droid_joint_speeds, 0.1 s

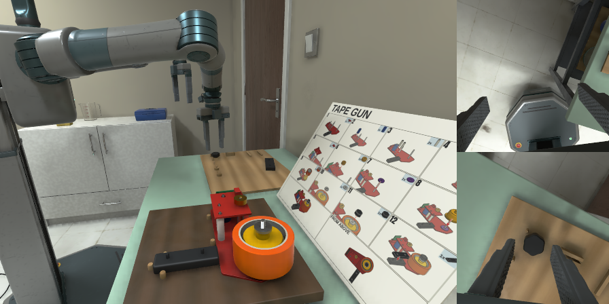R joints 99 47 -116 106 -90 70 -24, 586 -284 59, 0 0 -100, 99 -14 0, 52. L joints 97 14 -85 92 -83 96 -101, 590 -12 240, 0 0 -100, 0 -100 0, 128. Torso joints 688. Base. Camera 57 -1098 334, 57 77 -30, 80 -60 -3

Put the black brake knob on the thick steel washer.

[-0.14, -0.03, -0.03, -0.07, -0.10, -0.11, -0.01, 0.59, 0.00, 0.00, 0.00, 0.00, 0.00, 0.00, 0.00, 0.00, 0.000, 0.000, 0.000, 0.00]
